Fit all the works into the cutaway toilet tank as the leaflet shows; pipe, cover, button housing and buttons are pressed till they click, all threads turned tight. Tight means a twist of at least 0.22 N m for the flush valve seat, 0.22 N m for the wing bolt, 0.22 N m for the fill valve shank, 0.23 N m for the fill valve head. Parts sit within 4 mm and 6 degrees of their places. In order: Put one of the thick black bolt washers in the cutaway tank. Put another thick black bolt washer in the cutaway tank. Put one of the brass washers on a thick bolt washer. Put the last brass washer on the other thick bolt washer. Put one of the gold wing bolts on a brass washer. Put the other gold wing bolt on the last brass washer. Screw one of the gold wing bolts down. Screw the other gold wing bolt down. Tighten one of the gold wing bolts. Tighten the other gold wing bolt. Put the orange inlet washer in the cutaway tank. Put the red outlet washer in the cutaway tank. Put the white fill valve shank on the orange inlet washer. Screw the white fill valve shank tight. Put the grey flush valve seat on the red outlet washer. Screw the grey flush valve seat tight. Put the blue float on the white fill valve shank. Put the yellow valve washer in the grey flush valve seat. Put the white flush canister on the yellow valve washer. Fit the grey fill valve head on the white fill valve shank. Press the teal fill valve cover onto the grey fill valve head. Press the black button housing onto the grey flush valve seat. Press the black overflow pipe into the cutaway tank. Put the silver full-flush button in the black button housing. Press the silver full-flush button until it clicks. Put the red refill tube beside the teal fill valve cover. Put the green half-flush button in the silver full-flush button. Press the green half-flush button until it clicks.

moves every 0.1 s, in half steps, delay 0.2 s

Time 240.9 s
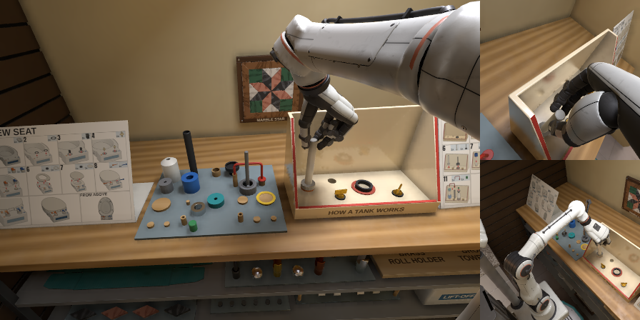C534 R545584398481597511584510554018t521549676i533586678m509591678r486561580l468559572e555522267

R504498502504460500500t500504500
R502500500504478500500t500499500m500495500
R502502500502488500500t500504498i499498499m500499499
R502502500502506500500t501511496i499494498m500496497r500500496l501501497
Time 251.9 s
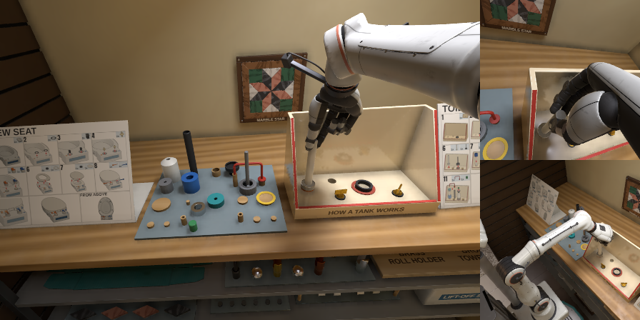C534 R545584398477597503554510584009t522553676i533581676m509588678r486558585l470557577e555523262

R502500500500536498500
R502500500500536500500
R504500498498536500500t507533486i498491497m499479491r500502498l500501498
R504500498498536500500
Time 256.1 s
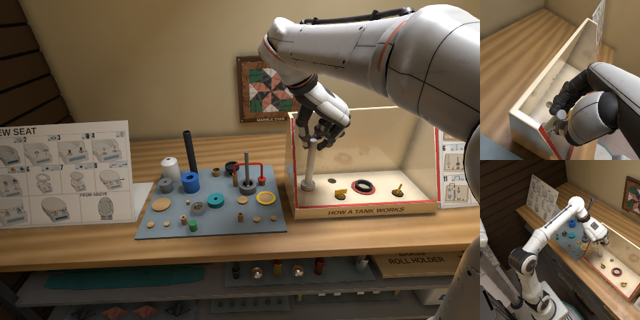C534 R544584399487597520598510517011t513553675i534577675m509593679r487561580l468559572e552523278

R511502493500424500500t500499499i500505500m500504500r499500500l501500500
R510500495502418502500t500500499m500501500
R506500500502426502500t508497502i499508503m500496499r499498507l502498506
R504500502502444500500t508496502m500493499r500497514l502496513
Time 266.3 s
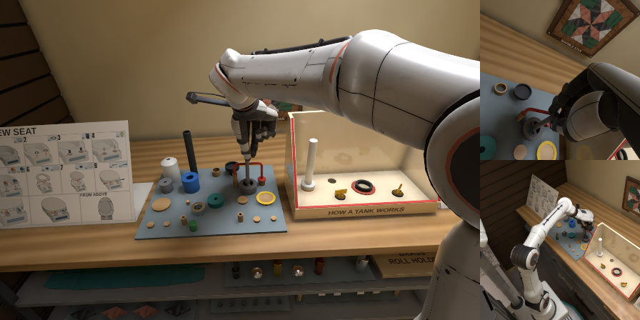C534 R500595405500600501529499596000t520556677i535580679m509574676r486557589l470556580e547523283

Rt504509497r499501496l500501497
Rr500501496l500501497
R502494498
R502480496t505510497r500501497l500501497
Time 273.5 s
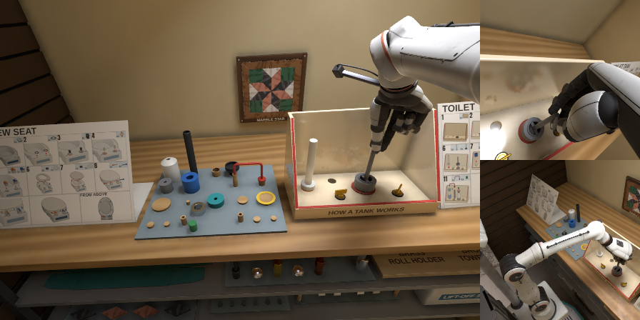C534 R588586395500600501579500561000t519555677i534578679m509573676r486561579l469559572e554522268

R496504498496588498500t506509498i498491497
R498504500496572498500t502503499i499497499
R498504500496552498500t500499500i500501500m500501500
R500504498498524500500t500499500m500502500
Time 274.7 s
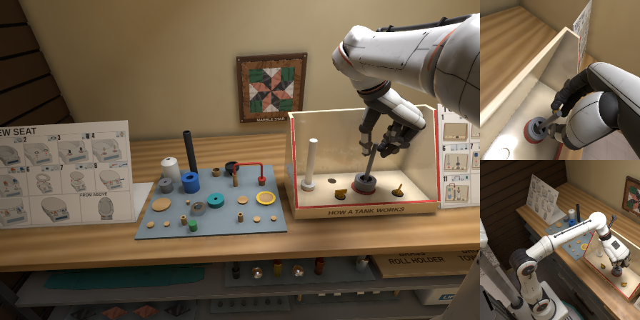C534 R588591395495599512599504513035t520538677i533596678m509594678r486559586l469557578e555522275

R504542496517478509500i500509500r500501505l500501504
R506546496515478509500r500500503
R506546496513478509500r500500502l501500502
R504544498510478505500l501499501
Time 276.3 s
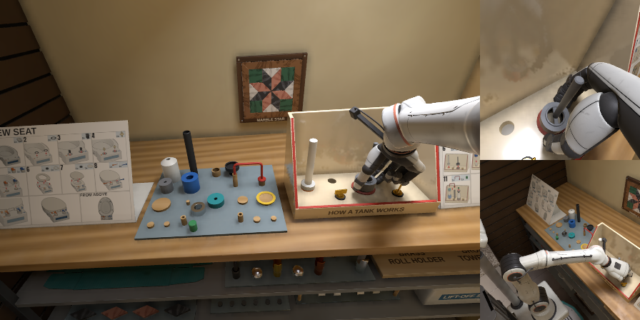C534 R589617395477595519583509555060t521526677i534607678m509607678r486557594l470555584e553522266

Rt500504500i500495500m500495500
Rt500499500i500501500m500495500
Rt500503499i500499500m500499500
Rt501509498i499496499m500498499r500500497l500501498
Rt501514498i499493499m500496498r500500496l501500496
Rt501513498m500495498r500500496l501501496
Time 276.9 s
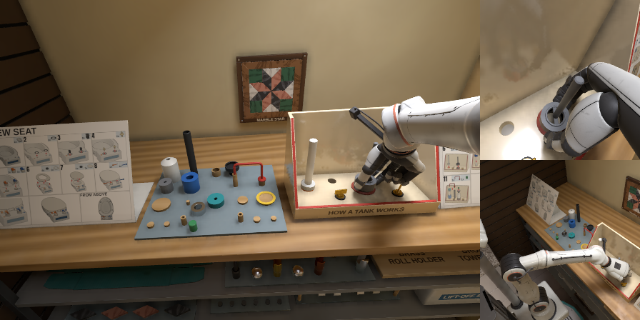C534 R589617395477595519583509555054t521528677i534605678m509603678r486557594l470555584e553522266

Rt501513498i500493499m500494498r500500496l501501496
Rr500500496l501501496
Rr500500496
Rr499501496l500501497
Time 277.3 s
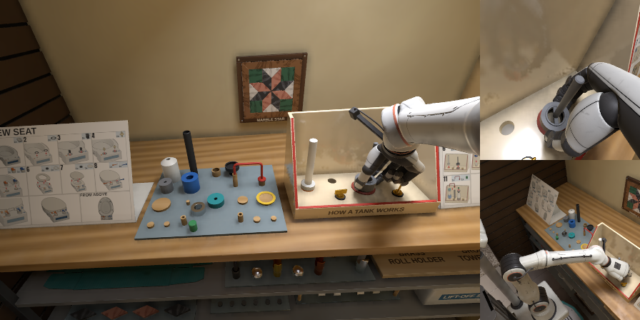C534 R589617395477595519583509555051t521530677i534604678m509602677r486557588l470556579e553522266

Rr499501496l500501497
hold
R496500502502510500500r500501497l500501497
R493498507502522500500
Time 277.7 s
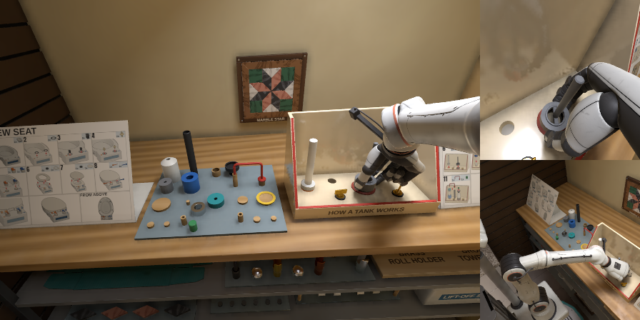C534 R589617395477595519583509555051t521530677i534604678m509602677r486558583l470558575e553522266

R490500505500538500500
R492500503500552500500t505512498i499494499r499502499l500501499
R492500503500566500500
R492500503500576500500
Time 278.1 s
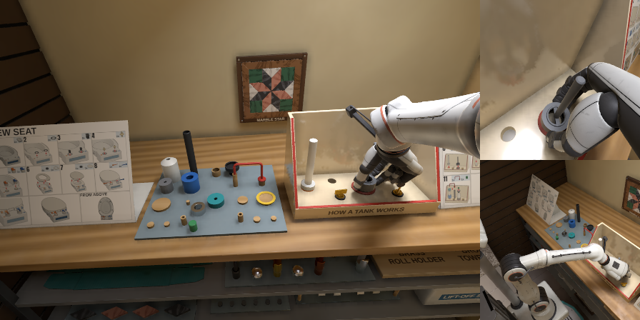C534 R588617395481595524593509536051t518530676i534603678m509603678r486558581l469559573e554522267

R490500505500584498500t506512498r500502499
R490500505500594498500
R493500507498592498500t504507499i499496499m500496499r500501500
R495500508498576500500t500501500i500499500m500499500r500499500
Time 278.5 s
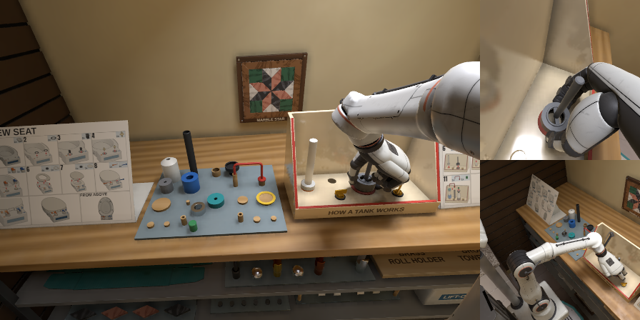C534 R587617395498595532597509478051t519530676i534604678m509603677r486561580l469560572e554523283

R497500506500544500500t499499500i500501500m500501500
R502500504500496500500t500498500i500501500m500501500r500499500
R506500500500452500500t500498500i500502500m500501500
R508500497500420502500t500497500i500502500m500502500
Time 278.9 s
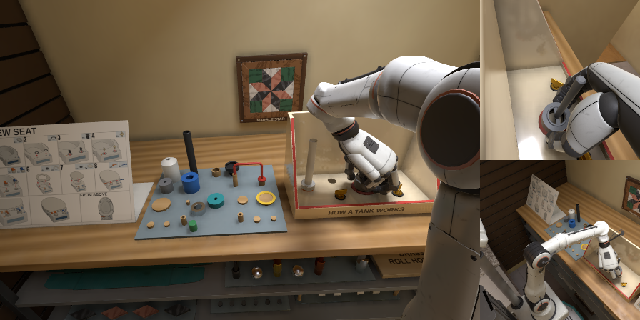C534 R587617396512595529578509439055t518529676i534605678m509605678r486560580l469560572e554525294

R506500498500406502500t501497500i500503500m500503500
R506500500502404502500
R506500500502410500500i500501500r500497504l500499502
R506500500502424500500t501499500r500496505l501497507
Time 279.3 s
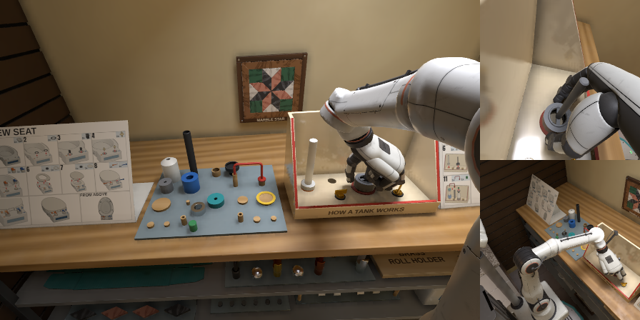C534 R587617396493595530599509493060t519526676i534608678m509608678r486560580l469559572e555522275

R504500500502438500500t502502500i500498500m500498500r500498513l501496512
R504498500504454500500t502505500i500495500m500495500
R504500500502470500500i500495500
R502500500502484500500t501504500i500495500m501500500
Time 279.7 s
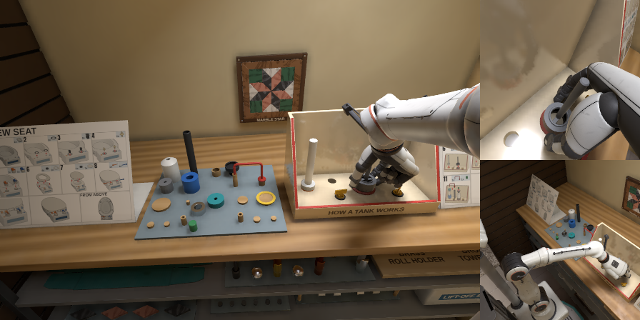C534 R587617396479595522589509545060t520526676i534607678m509607678r486556590l469555582e553522267

R500500500502494500500t501500500i500499500m500499500
R500502500500506500500t500505499i500498499m500497499r500501499l501501499
R498502498500518500500t500510499i499495499m500493498r500500496l501501496
R498502496500534500500t501512498i499494499m500493498r500500496
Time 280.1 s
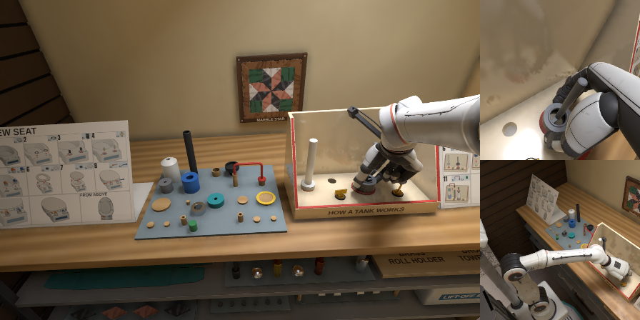C534 R588617396477595520584509554055t521528676i534604678m509606678r486557594l469555584e553522266

R496502496500550500500r500500496l501501496
R496502498500564500500i499493499m500492498r500500496l501501496
R496502498498574500500t500510498r500500496
R494502499498582500500r500501496l500501497
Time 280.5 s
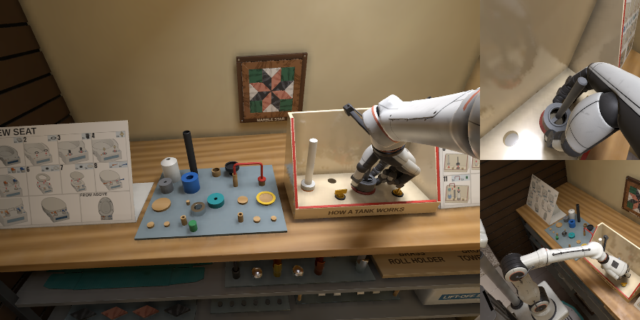C534 R588617396483595527596509527052t522531676i534603678m509605678r486557589l470557580e554522269

R492502499498592500500t500511498m500493498r500501496l500501497
R492502499498594500500t500508499i500496499m500495499r500500498l500500498
R492502501496578500500t500502500i500499500m500499500r500499501l500499501
R494502500496552500500t500499500i500501500m500501500r500499503
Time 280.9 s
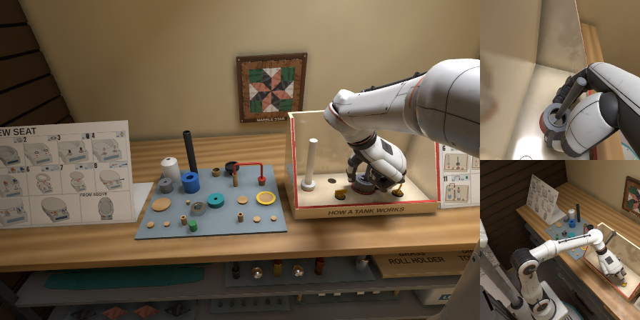C534 R587617396503595532593509464052t521530676i534603678m509604678r486558583l470558575e554524287

R498502500498504500500t500499500i499501500m500501500r500500502l501500502
R502502498500460502500t500498500i499502500m500502500
R506502496500426502500t500497500i500502500m500502500
R508502497500408502500i500502500m500502500
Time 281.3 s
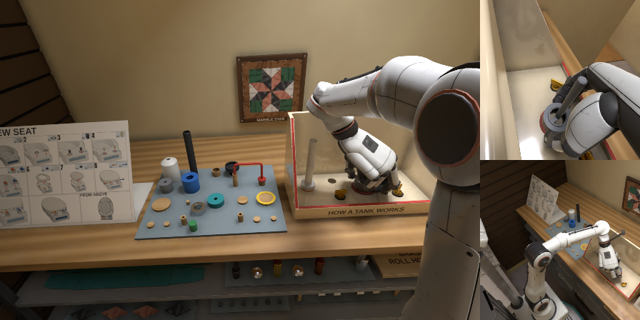C534 R587617396511595530582508444056t521528676i534605678m509606678r487557586l470557577e554525291

R508500497500402502500
R508498499502408500500i500501500r500500502l500499502
R506498500504420500500t500499500i500501500r499501504
R504500500502434500500t500501501i500499500m500499500r499500506l500498506
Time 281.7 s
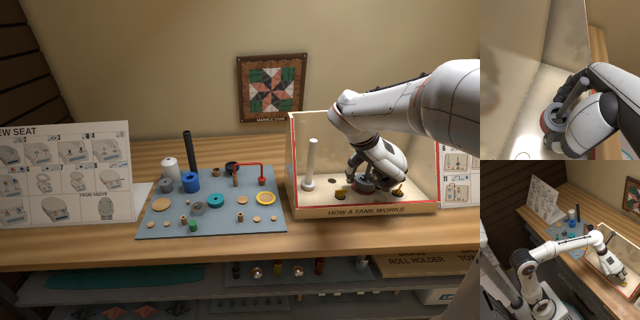C534 R587617396489595528599510507060t521526676i534607678m509609678r487557586l470557577e555522272

R504500502502450500500t500505501i500494500m500494500r499500506l500499506
R504500502504468500500t500505500r500500504
R504500500504482500500t500506500i500494500m500499500
R502500500502490500500t500503499i500498499m500498499
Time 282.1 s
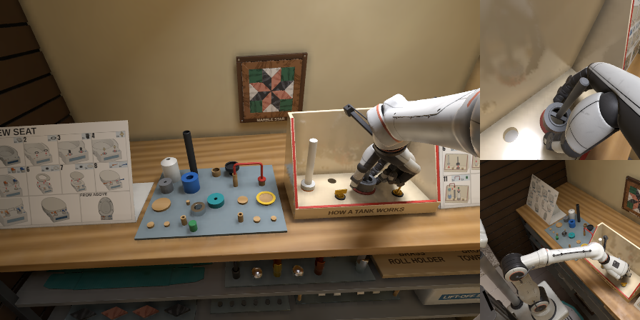C534 R588617396478595521586510549055t521528677i534604678m509606679r486557593l470555584e553522267

R500500500500502500500t500508498i499497499m500496498r500500498l501500498
R498500498500516500500t500513498i499494499m500493498r500500496l501501496
R498500496500532500500t501514497m500493498r500500496
R498502496500548500500t501513498i499493499r500500496l501501496
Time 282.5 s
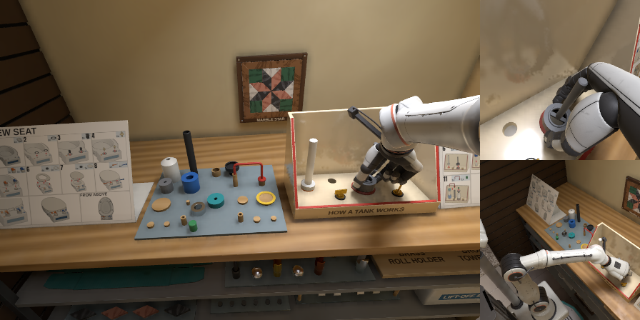C534 R588617396477595521585509552053t521530677i534603678m509605678r486557593l470555584e553522266

R496502496500560500500t501512498r500500496l501501497
R496500496498572500500r500500496l501501497
R494502499498582500500r500501496l500501497
R492502499498592500500
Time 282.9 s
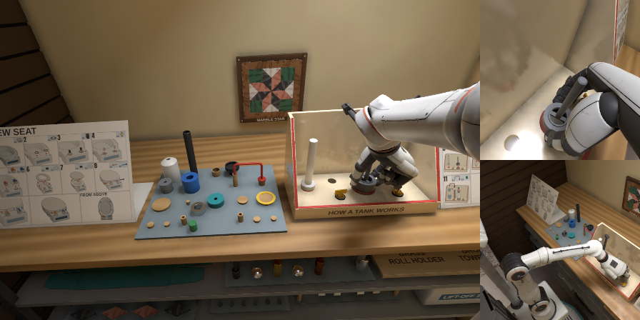C534 R587617396486595529598509517052t522531677i534603678m509605678r486557587l470557579e554522271

R492500501498596500500t500510498i499494499m500494499r500500497l500500498
R494502500498582500500t500504500i500498500m500498500r500499500l501500500
R496502500498558500500t500499500i500501500m500501500r500500502l501500502
R498502498498514502500t500499500i500501500r500500502
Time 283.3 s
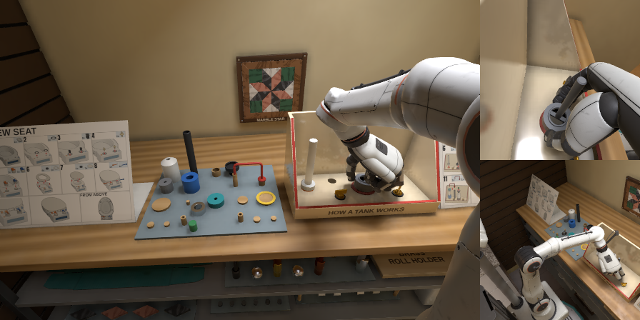C534 R587617396508595531587509452052t522531677i534603678m509605678r486558584l470558576e554525292

R502502498498468502500t500498500i500502500m500502500l500500501
R506502496500430502500t500498500i500502500m500502500
R508502497500408502500t500496500i500503500m500504500
R508500497500404502500t500496500i500503500r500500501l501500501
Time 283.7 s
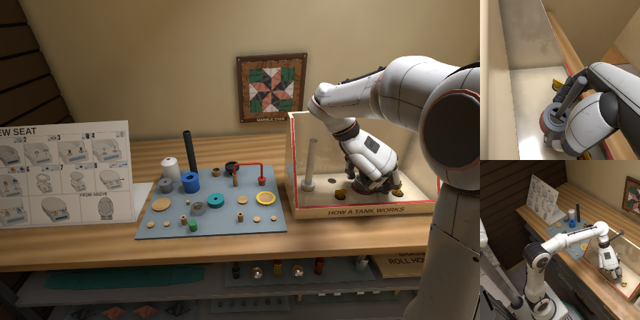C534 R587617396507595530588509452056t522528677i534606679m509607678r486557586l470558577e554524287

R508500499502406500500m500500499r500500503l500500502
R506500500502418500500t500499500l500499502
R504500500502432500500i500500499m500498500r499500503l500499502
R504498502504448500500t500506500i500494500m500496501r499500506l500498505
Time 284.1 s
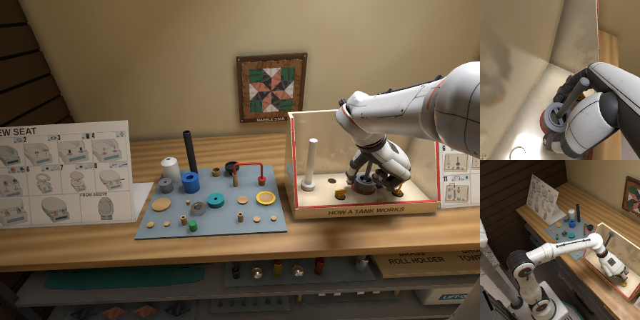C534 R588617396485595527598509520063t521525677i534609679m509610678r487557588l470557579e554522270

R504498502504464500500m500495501
R504500500502478500500t500505500i500495500m500495500r500500503
R502500500502488500500t500500499i500493500m500499500l501500501
R500502498502500500500t500504499i499497499m500497499
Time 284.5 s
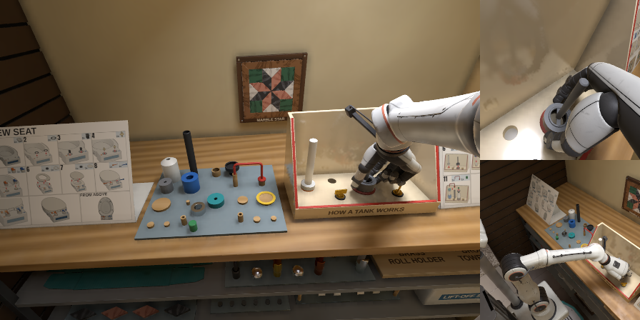C534 R588617396477595520585509552054t522529677i534604679m509606679r486557594l469555584e553522267

R500502498500514500500t500509498i499496499m500495498r500501496l501501497
R498502496500528502500t501514498i499494499m500493498r500500496
R496502496500544500500r500500496l501501496
R496502496500558500500r500500496l501501496
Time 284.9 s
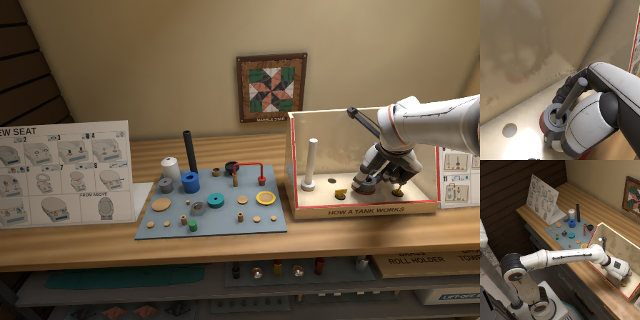C534 R588617396478595521587509549052t522530676i534603678m509605678r486558592l470556583e553522266

R494502497498572500500t500511498i499493498r500500496
R494502499498580500500r500501496l500501497
R494502499498588498500r500501496l500501497
R492502501498596498500
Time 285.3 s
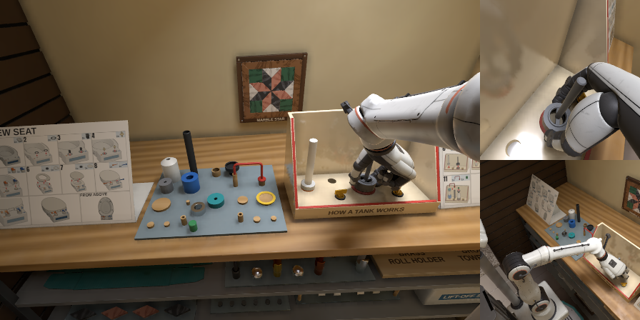C534 R587617396490595530599509505051t522531676i534603678m509605678r486557587l470557578e555522275

R492502501498584500500r500501496l500501497
R494502500496566500500
R496502500498540502500
R496502498498516502500r499502498l500501498
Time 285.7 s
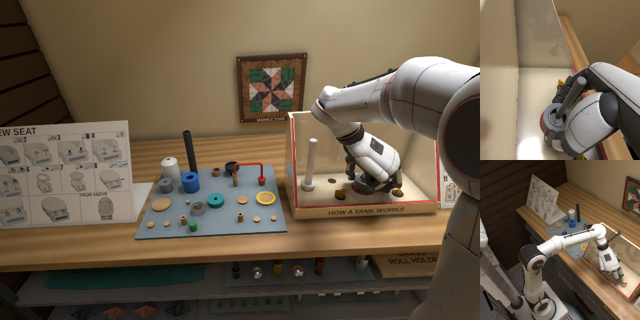C534 R587617396511595531582509444051t522530676i534602678m509605678r486559582l469559574e554526295

hold
hold
R500502498500500500500
hold
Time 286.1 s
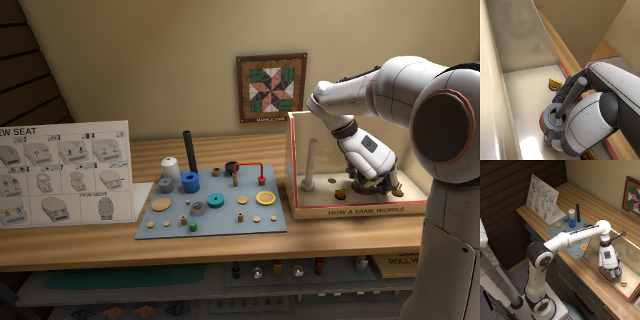C534 R587617396514595528575509434051t522531676i535603678m509605678r486560580l469560572e554526298

hold
hold
R500502498500500500500
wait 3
Rt499510498i499494499m500494498r500501499
R498500498500496502500t500504500i499498500m500498500
R500500498502476502500t500499500i500501500m500501500r501500500l499500500
R502502498502452500500i500501500m500501500
